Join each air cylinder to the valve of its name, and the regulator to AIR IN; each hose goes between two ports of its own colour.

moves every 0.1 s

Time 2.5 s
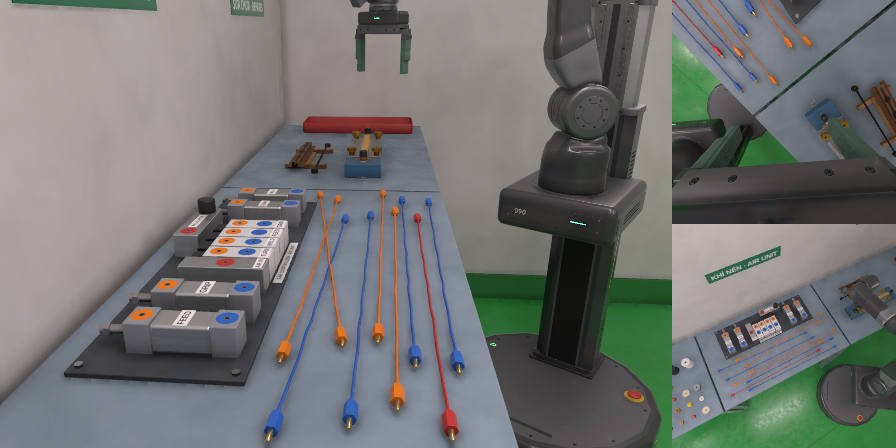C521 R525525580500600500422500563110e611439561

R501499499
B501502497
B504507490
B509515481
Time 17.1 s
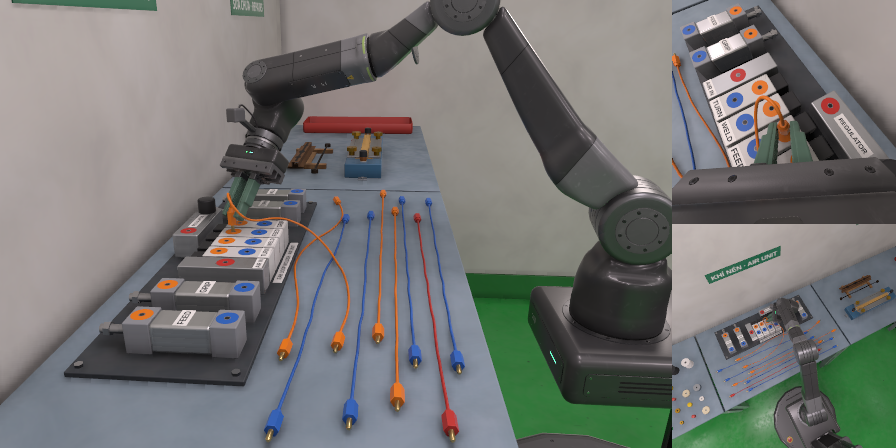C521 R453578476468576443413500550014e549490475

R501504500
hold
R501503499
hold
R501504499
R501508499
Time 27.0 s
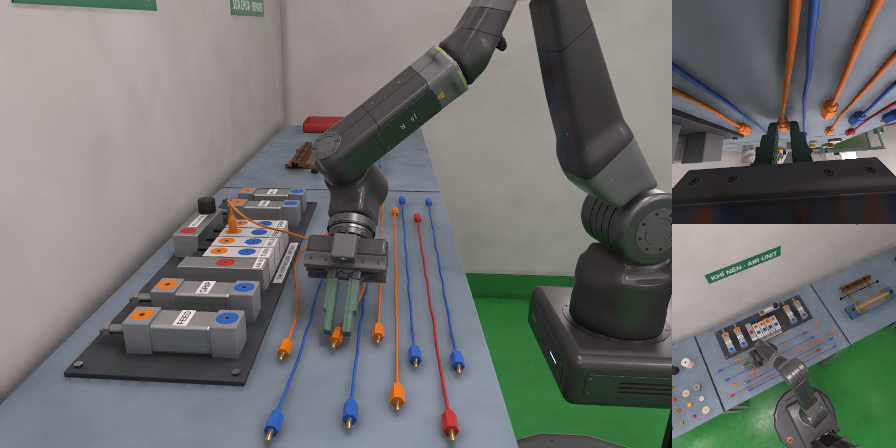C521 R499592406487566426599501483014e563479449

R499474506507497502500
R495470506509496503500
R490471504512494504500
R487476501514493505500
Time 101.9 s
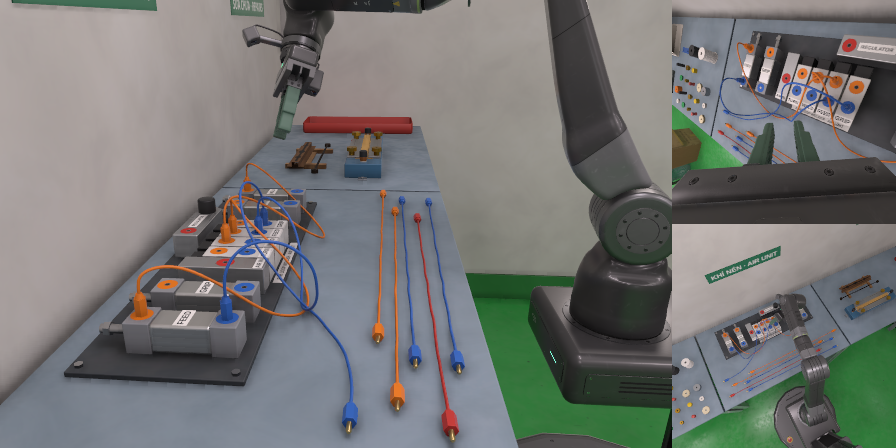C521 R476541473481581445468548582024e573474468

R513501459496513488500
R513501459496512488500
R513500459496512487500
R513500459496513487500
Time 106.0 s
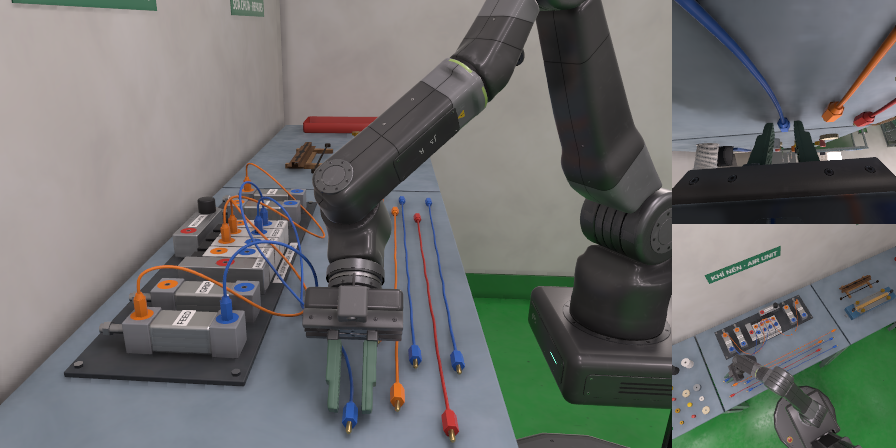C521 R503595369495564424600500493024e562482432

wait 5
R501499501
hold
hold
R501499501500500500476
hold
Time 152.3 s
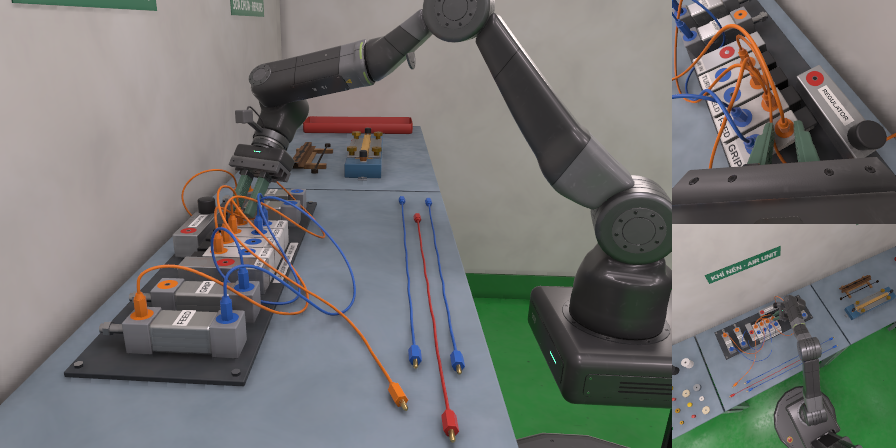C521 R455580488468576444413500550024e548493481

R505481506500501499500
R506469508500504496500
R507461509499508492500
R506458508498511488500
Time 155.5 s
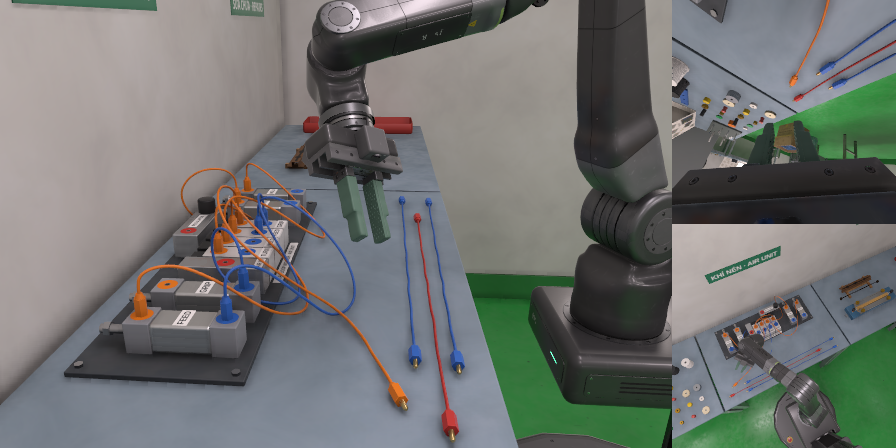C521 R510559395518574435581527553024e582470446

R507542490497513487500
R506543492498513487500
R505541492498513487500
R505537492498513486500
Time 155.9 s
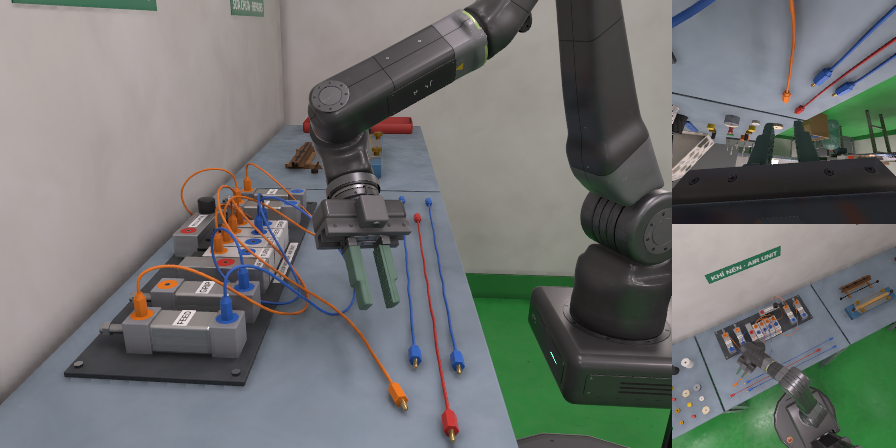C521 R512578391519567428593510534024e572475443

R504528494499511488500
R502518496499507492500
R502508498499504496500
R501502499
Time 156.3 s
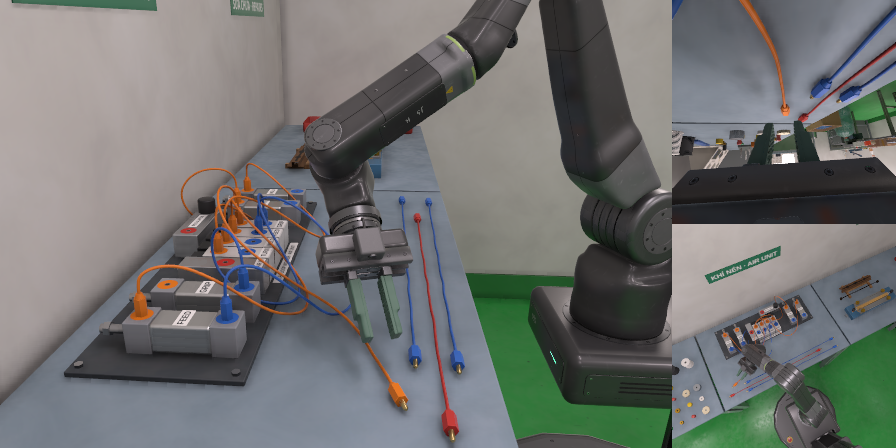C521 R513585389519564426597500525024e566478442

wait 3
R501499501500500500500
hold
R502499502
hold
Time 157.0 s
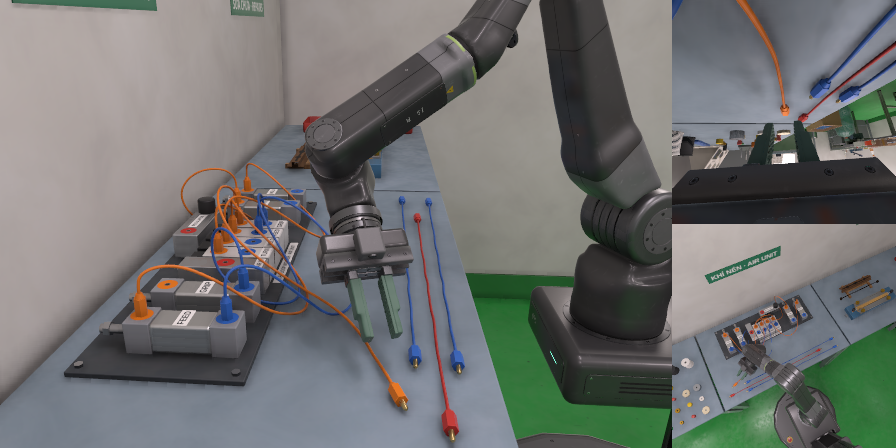C521 R513585390519564426597500525024e566478442

hold
hold
R503504494
R505508486
R506511479500499500500
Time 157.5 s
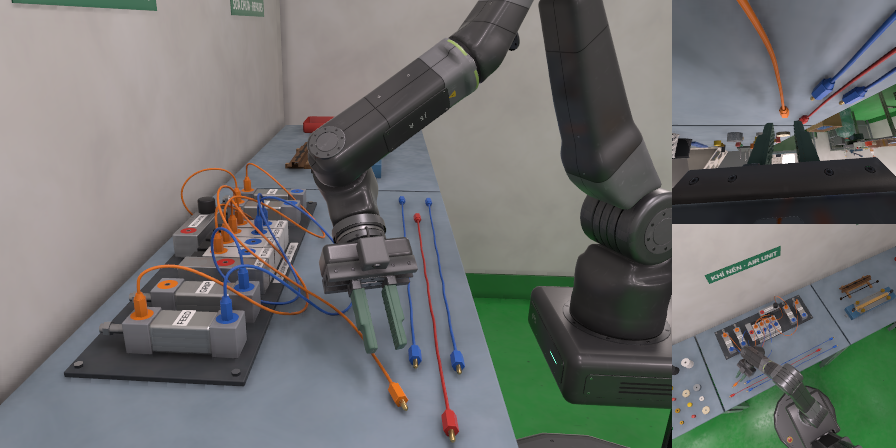C521 R514587386519564426597500525024e565479440

R507513477
R506514482500499500500
R504513489
R502509493
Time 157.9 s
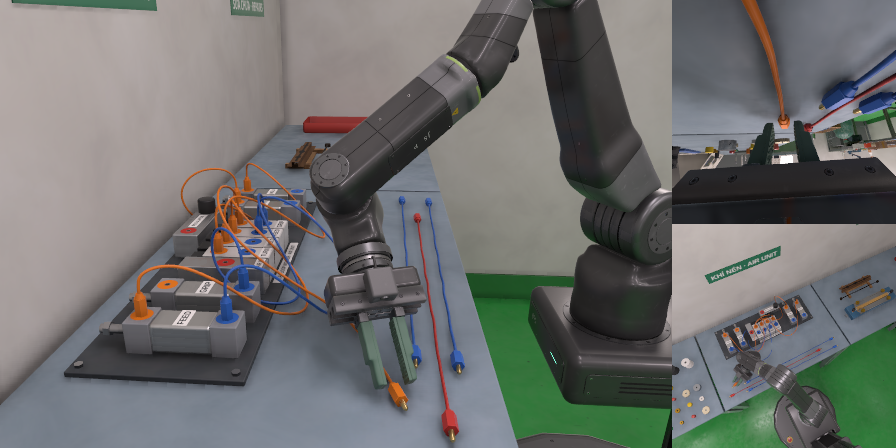C521 R516594378520564426597500526024e562482435

R502506497
R502503499
R501501500
hold
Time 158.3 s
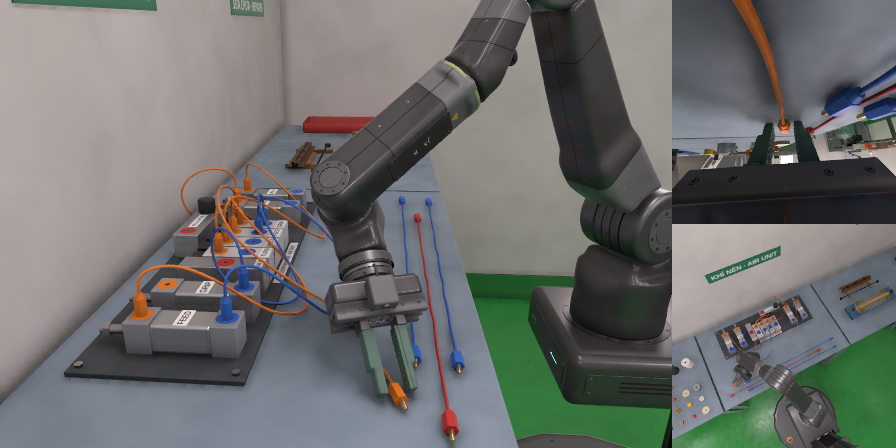C521 R516595377520564426597500526024e561483434

hold
R501499501500500500476
hold
hold
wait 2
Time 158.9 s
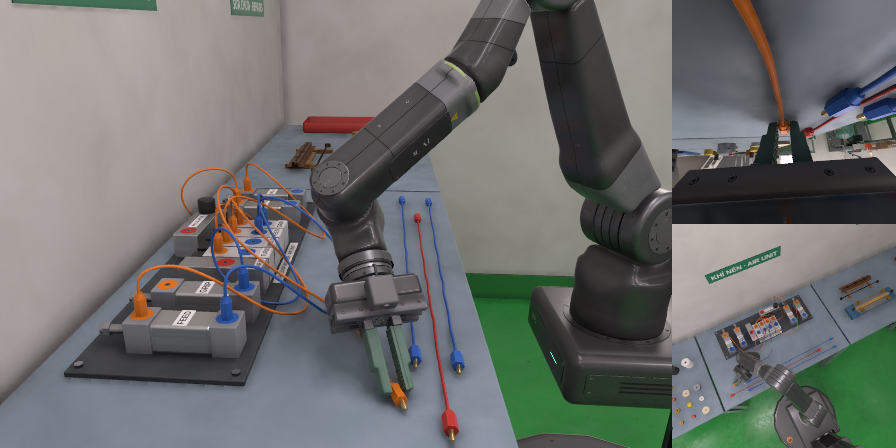C521 R516595378520564426597500526014e561483434

hold
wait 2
R500490503501500501500
R498479506503499502500
R495467510506498504500
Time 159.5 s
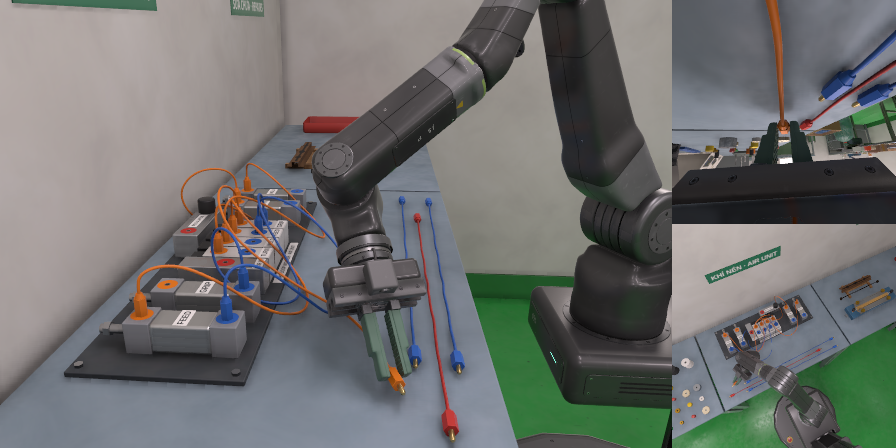C521 R515589379519567429596501527014e564480435

R490460513510497506500
R485455514513496507500
R481454514514496508500
R478454515515496509500
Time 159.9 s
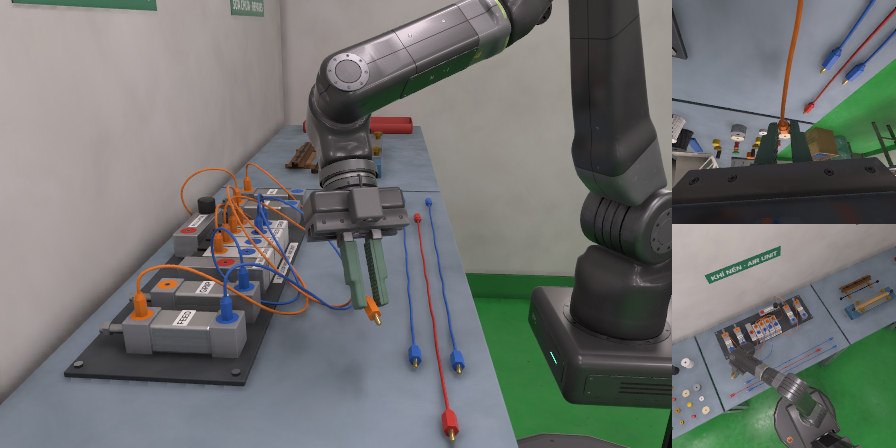C521 R507569385515582444594506533014e576474439

R476455516516495510500
R473458517516495510500
R470463518516495509500
R467469520516495509500
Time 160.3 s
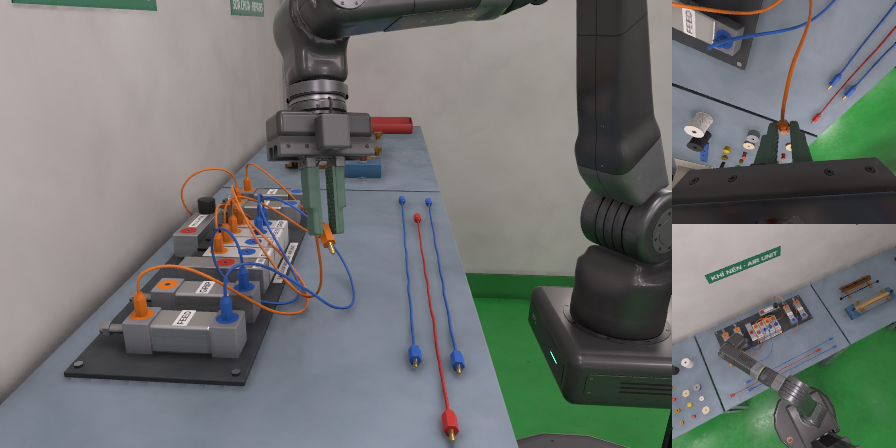C521 R495552393505594467590510542014e579473438

R464474522516495509500
R461479524516496510500
R458484525516496510500
R454489527516495510500
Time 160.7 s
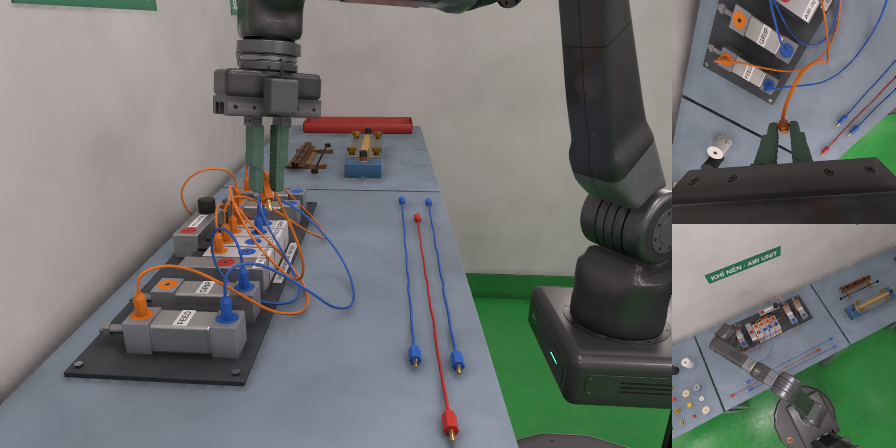C521 R479544402494599488586511550014e571477434

R451494529516495510500
R450496529517495509500
R450496529517495510500
R450496529516495510500
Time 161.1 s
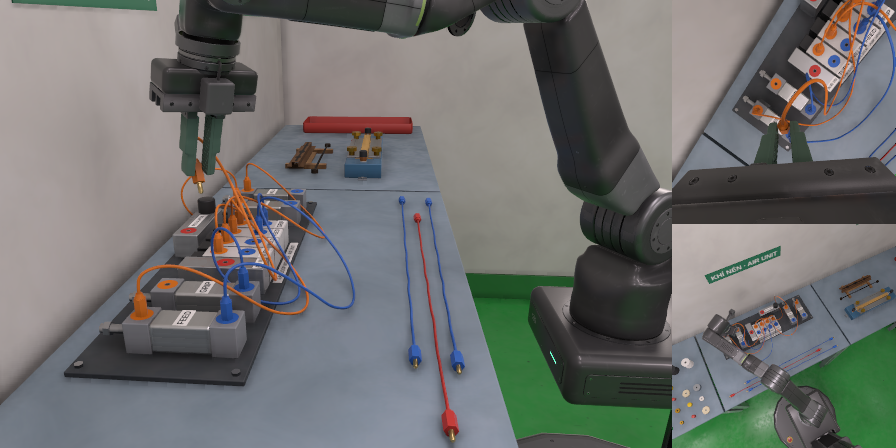C521 R454541416479597515580509560014e558486430

R452497528516495510500
R459507523516495510500
R470519517516495510500
R485532509516495510500
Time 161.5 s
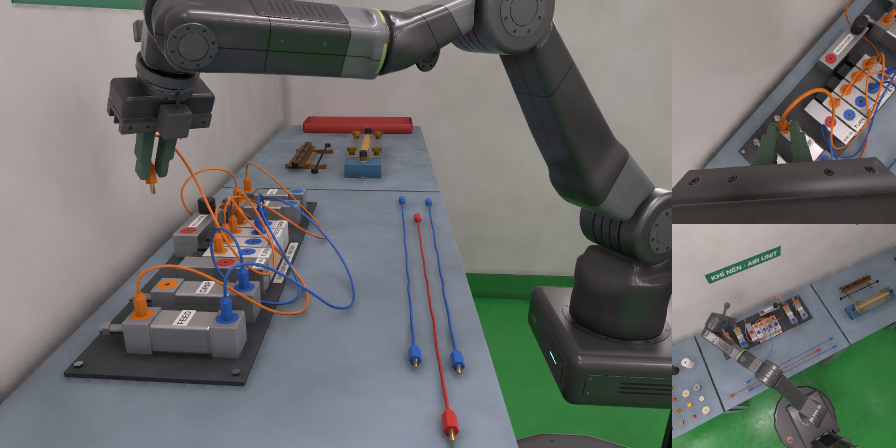C521 R437546425464586535574504567014e548495427

R496543501515495509500
R502548498512496507500
R504547498507497504500
R506541499503499502500
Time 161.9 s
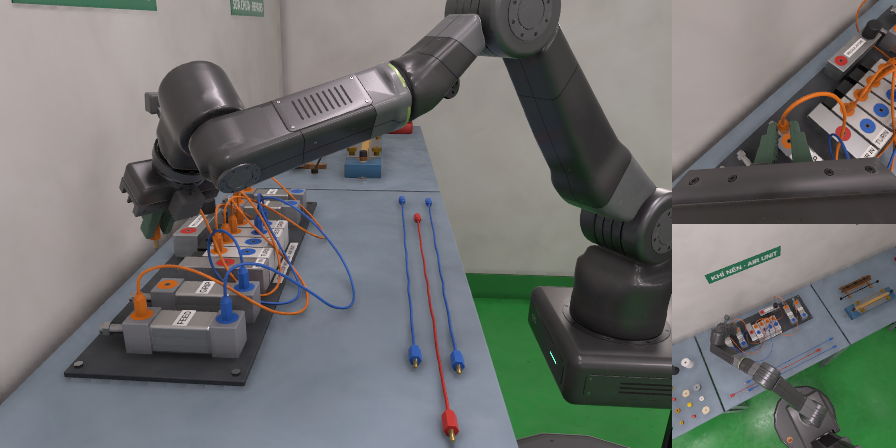C521 R438566424454576546571500571014e548495424

R507533500
R506523500
R505513500
R503505501
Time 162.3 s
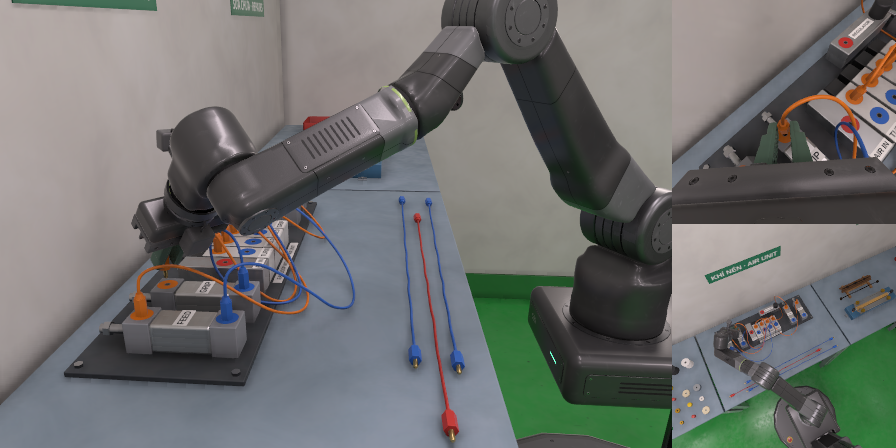C521 R440576424454576546571500570014e547497423

hold
R501499501
hold
hold
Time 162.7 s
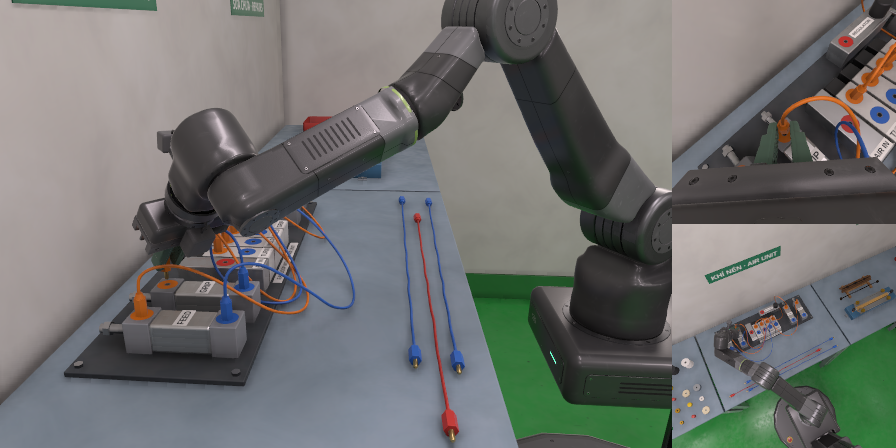C521 R440576424454576546571500570014e547497423

R501502500
R501506499
R501508499
R501507500
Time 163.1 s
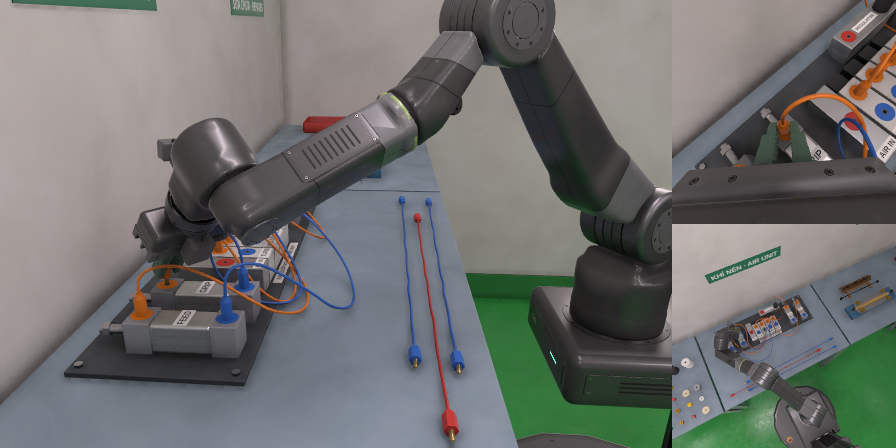C521 R440578423454576546571500570014e546498422

R501504501
hold
hold
R501508501499499499500
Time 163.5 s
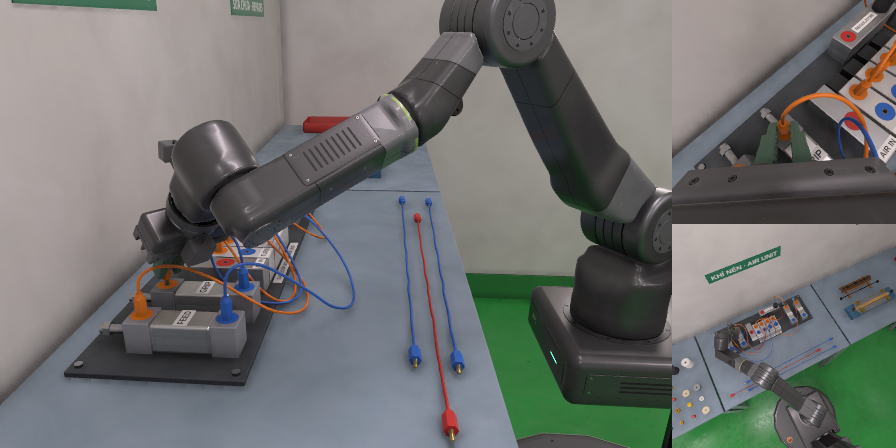C521 R440579423454576546571500571014e546498422

R501513501498499499500
R500516501498500498500
R500518501497500497500
R500521501
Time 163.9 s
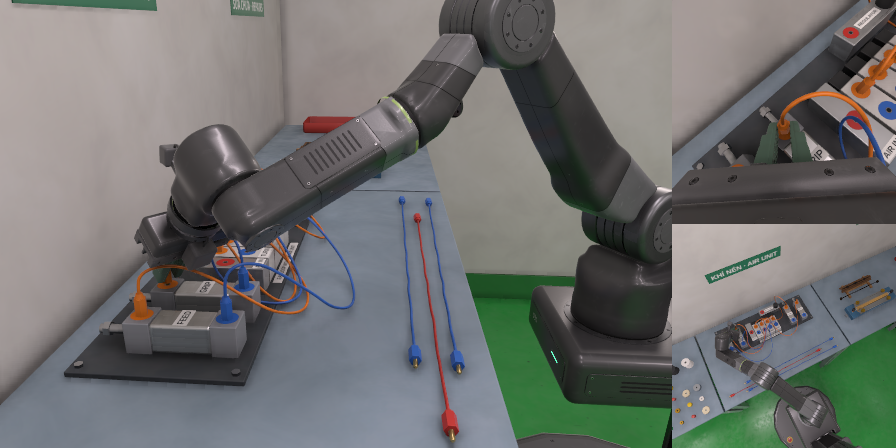C521 R440580423454576545571501571014e546499422

R500523502497500497500
R500524502
hold
hold
R500516501
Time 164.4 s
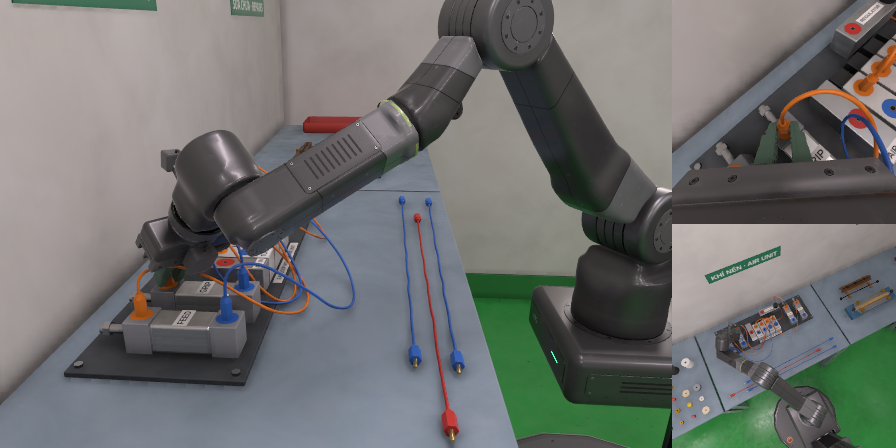C521 R440582423454576545571501571014e545499422

R500511501499500497500
R501505501500500498500
R501500500500500499500
R501496500500500500500
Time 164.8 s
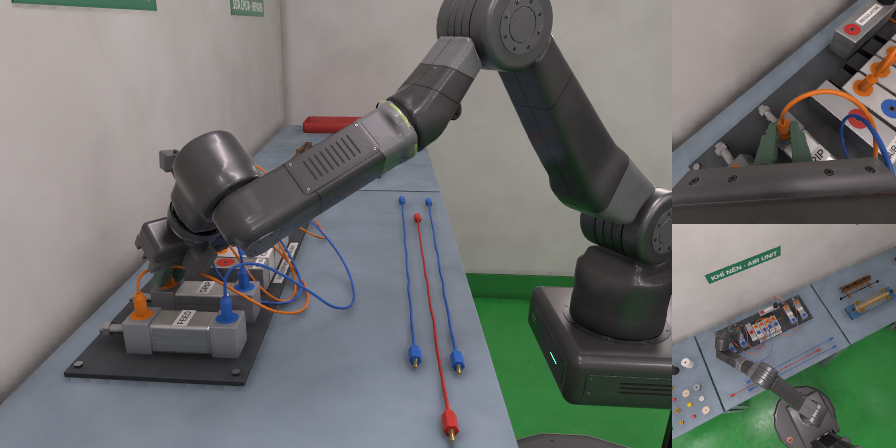C521 R440582423454576546571500571014e546499422

R501495500
hold
hold
R501495500500500500510
hold
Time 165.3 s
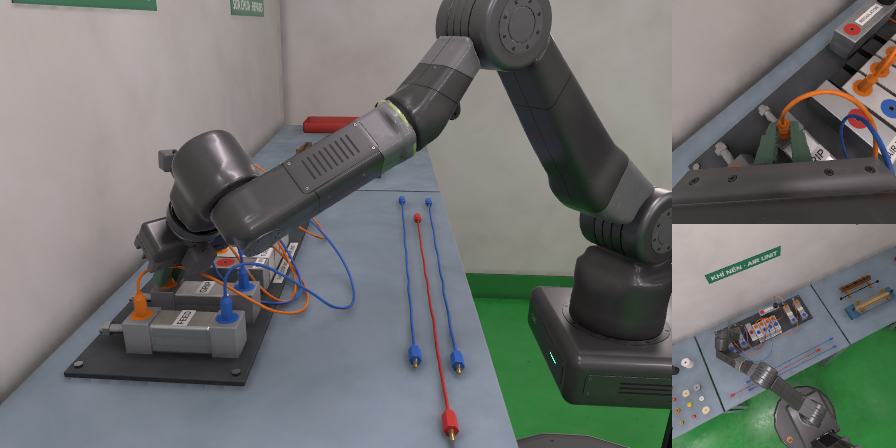C521 R440582423455576546571499571014e546499422

hold
hold
hold
R501502501500500500500
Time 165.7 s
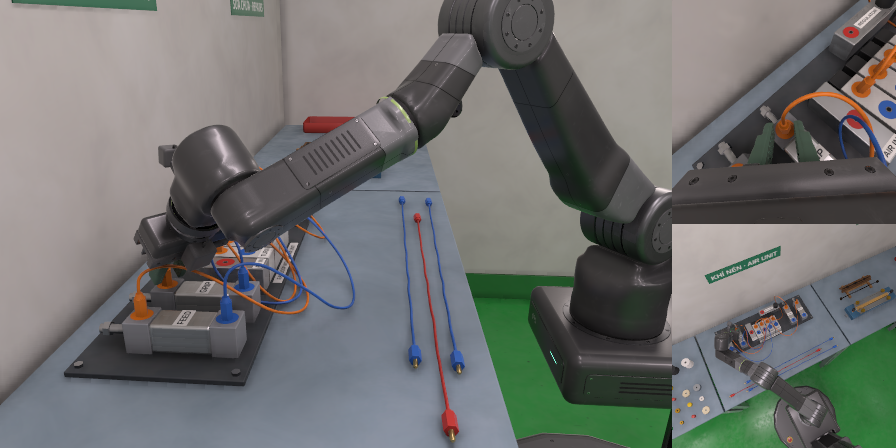C521 R440580423454576546571500571024e546498422

R502498500
R504491499
R507480496498501500500
R509469493495502498500
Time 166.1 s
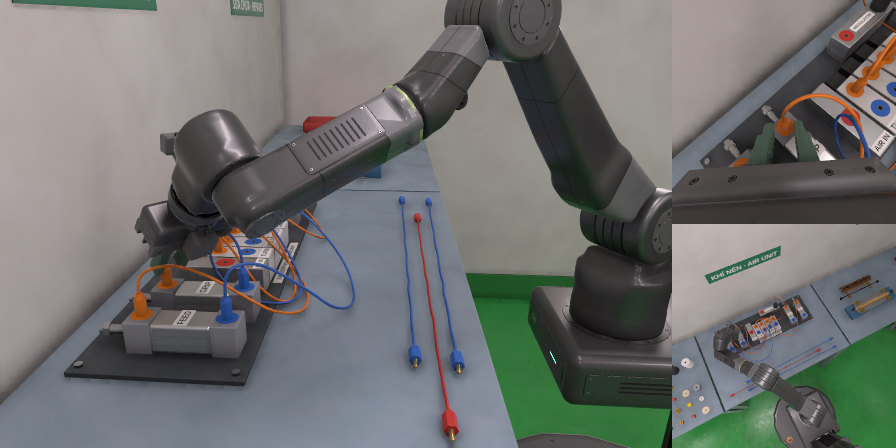C521 R442574421455577545571501570024e548496422

R509459492491504496500
R509454493487506495500
R509453494485507495500
R510454495485507495500
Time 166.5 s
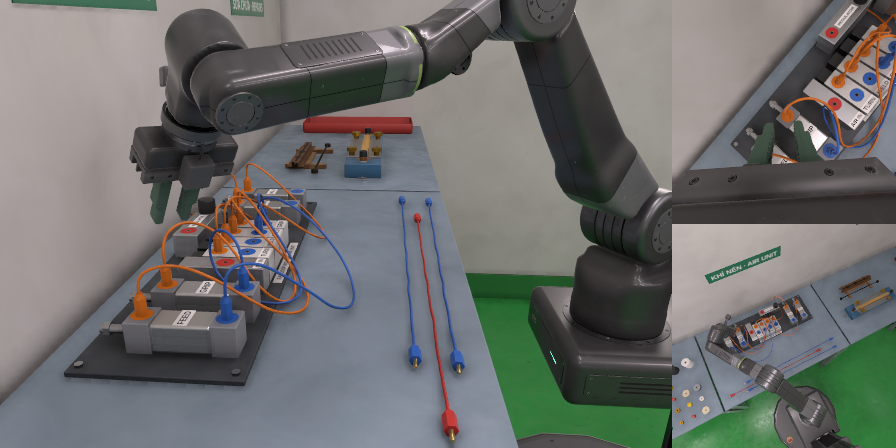C521 R445555418464588532578509562024e553491425

R516460495485507494500
R524469496484506494500
R534478497484507495500
R543488498485507494500
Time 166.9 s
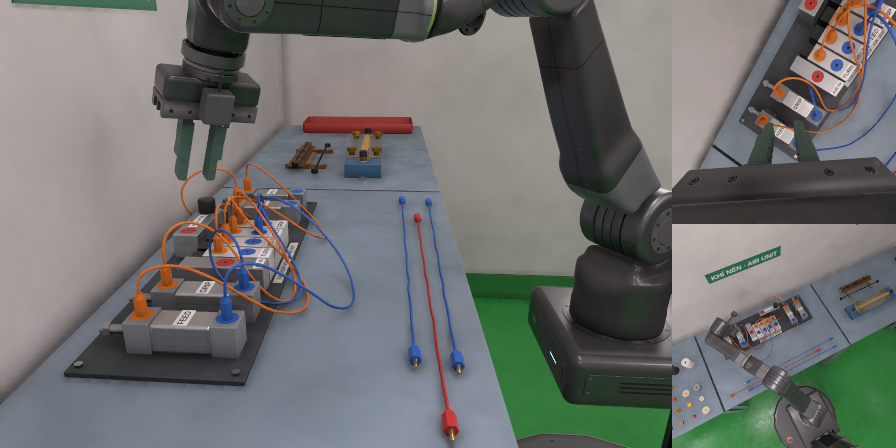C521 R457543416474596513585516551024e560484431

R549496497485507494500
R553501497485507494500
R555502498485506494500
R555502498484506494500
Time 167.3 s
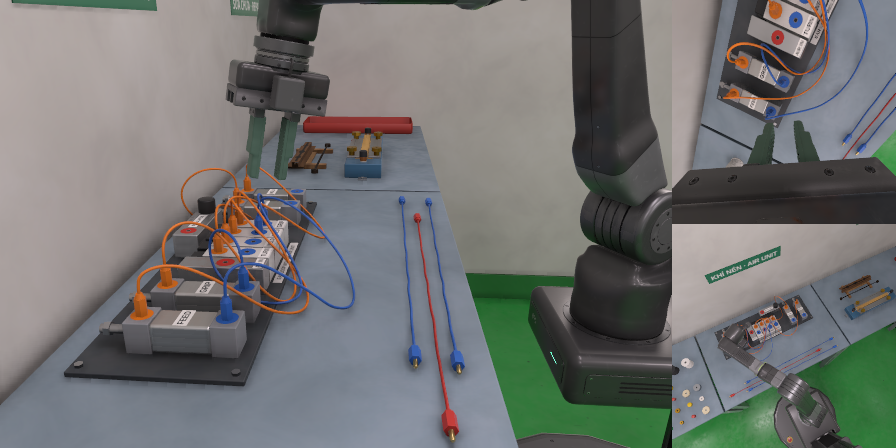C521 R477543415482598495590518540024e577473439

R555502497484507494500
R554503497485507494500
R552505498485507494500
R547510498485507494500
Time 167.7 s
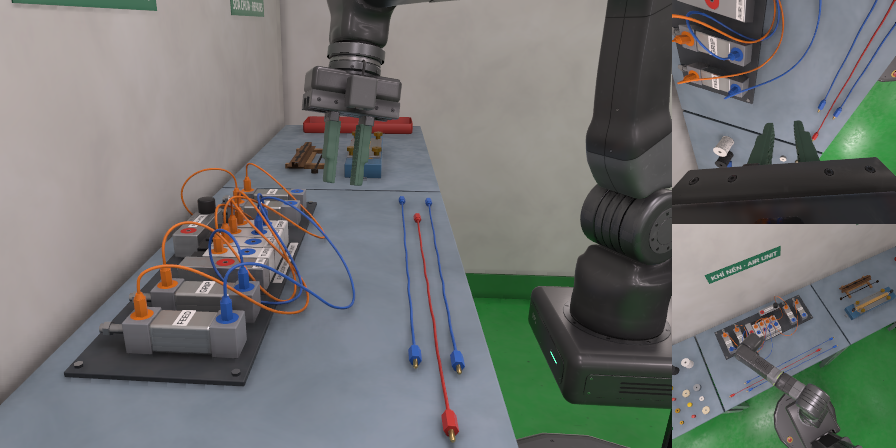C521 R504545413490595471596518524024e596466448

R541517498485506494500
R535524497485506494500
R528531498485506494500
R522538498485506494500
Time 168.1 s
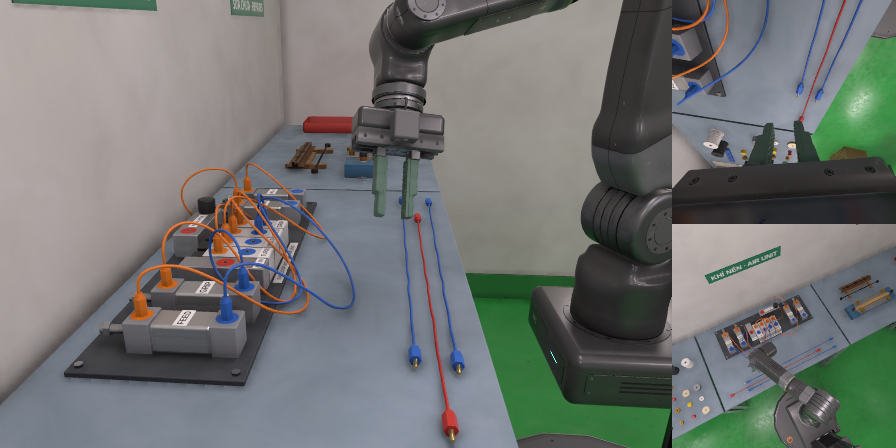C521 R517555412493588453598514512024e605465452

R517543499484507494500
R514547499484507494500
R511545498485507494500
R508539496485507495500
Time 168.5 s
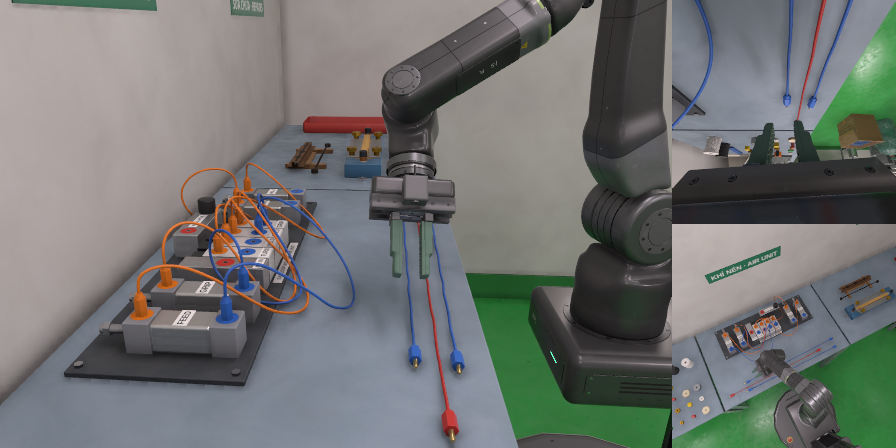C521 R524578411495573432600505497024e594466452

R505530495487505496500
R502518496491503496500
R501508497495502498500
hold
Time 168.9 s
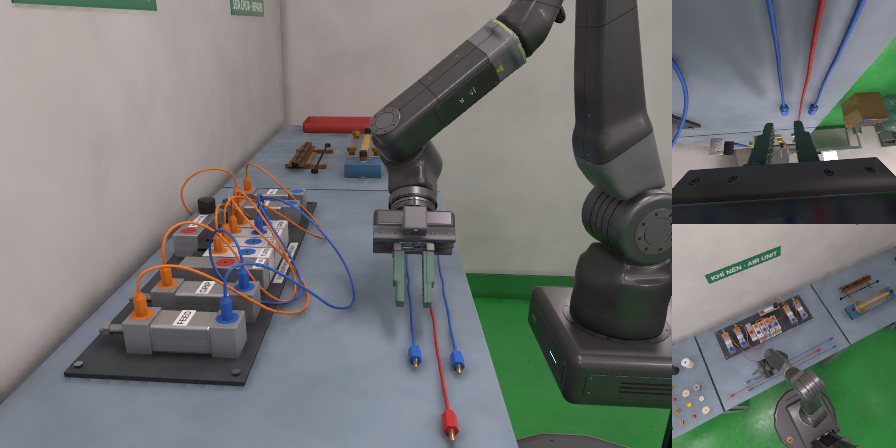C521 R524585409494565424600500492024e582470453

R501500500
hold
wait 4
R500500499
hold
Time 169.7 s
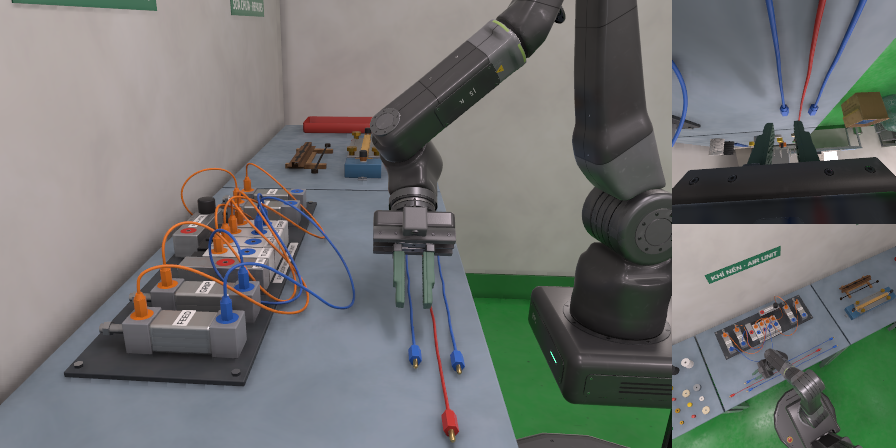C521 R524585409494564424600500492024e582470452

hold
hold
R500503494
R500508486
R499512479
